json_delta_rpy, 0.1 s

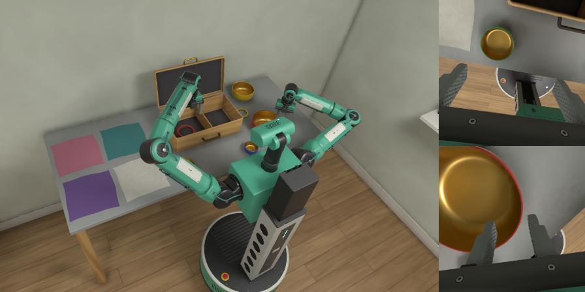R 415 -398 943, 2 1 -100, -70 -71 -2, 40. L 447 225 1175, 0 0 -100, 0 -100 0, 110. Base. Camera -589 790 2293, 53 -40 -75, -50 -86 11

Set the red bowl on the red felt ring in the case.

{"right": {"position": {"x": -2.0, "y": -3.4, "z": -3.6}}}
